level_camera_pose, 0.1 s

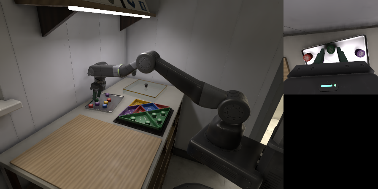R -291 509 1018, -23 97 9, 38 0 93, 42. Base. Camera 548, 2 42 91, 100 -6 0
R427627505477597509538500593042 B500500500

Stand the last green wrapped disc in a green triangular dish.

R427630505477597509538500593042
